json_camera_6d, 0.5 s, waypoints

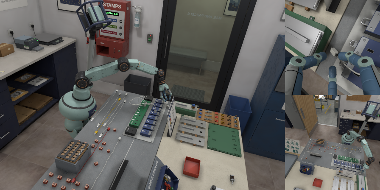R 228 41 1988, 30 94 15, -86 19 48, 30, tips 0 -23 147, 20 11 147, -20 12 146. Base. Camera 2023, 8 -85 -53
{"arm": {"position": [0.228, 0.041, 1.988], "rotation": [-0.422, 0.267, -0.866, -0.857, 0.194, 0.477], "gripper": 0.030, "thumb": [0.000, -0.023, 0.147], "index": [0.020, 0.011, 0.147], "middle": [-0.020, 0.012, 0.146]}, "base": [0.000, 0.000, 0.000]}

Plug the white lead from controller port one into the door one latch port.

{"arm": {"position": [0.244, 0.069, 1.992], "rotation": [-0.436, 0.256, -0.863, -0.847, 0.208, 0.490], "gripper": 0.030, "thumb": [0.000, -0.023, 0.147], "index": [0.019, 0.011, 0.147], "middle": [-0.020, 0.012, 0.146]}, "base": [0.000, 0.000, 0.000]}
